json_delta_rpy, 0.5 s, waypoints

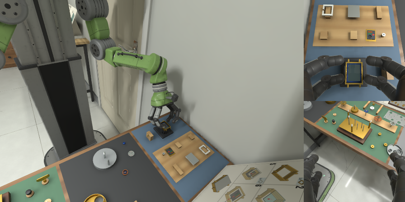R 255 -445 139, 61 28 -74, 46 -89 5, 126, tips 18 -74 147, 18 74 147, -18 74 147, -18 -74 147. L 509 242 50, 52 -7 -85, -12 -99 1, 34, tips 18 26 131, 18 -25 130, -18 -25 130, -18 25 131. Base. Camera 769 -153 527, -54 58 -61, 66 74 12

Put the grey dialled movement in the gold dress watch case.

{"right": {"position": {"x": 0.1, "y": 0.0, "z": 0.0}}, "left": {"position": {"x": 0.0, "y": 0.2, "z": 12.0}, "thumb": {"thumb_x": 0.0, "thumb_y": -0.9, "thumb_z": 0.0}, "index": {"index_x": 0.0, "index_y": -0.3, "index_z": 0.1}, "middle": {"middle_x": 0.0, "middle_y": -0.3, "middle_z": 0.1}, "ring": {"ring_x": 0.0, "ring_y": 0.3, "ring_z": 0.1}}}
